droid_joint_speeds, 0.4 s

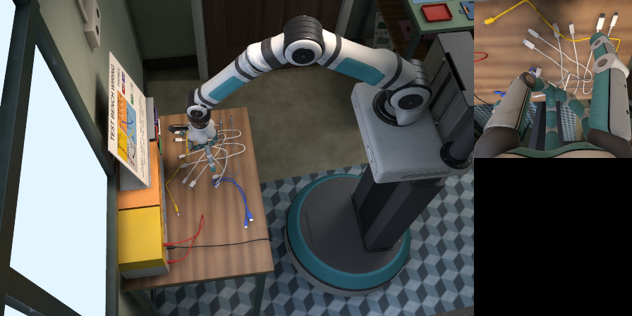R joints 9 56 83 0 40 138, 663 -90 944, 0 0 -100, -84 -55 0, 0, tips 0 -7 133, 89 -29 145, 5 4 134, -6 2 134, -100 -32 140. Torso joints 849. Base. Camera 628 781 2360, -5 -49 -87, -99 11 0

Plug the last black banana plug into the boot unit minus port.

[0.13, 0.37, -0.32, 0.00, -0.05, -0.13, 0.99, 0.000, 0.000, 0.000, 0.000, 0.000, 0.000, 0.000, 0.000, 0.000, 0.000, 0.000, 0.000, 0.000, 0.000, 0.000, 0.000, 0.000, 0.000, 0.000]
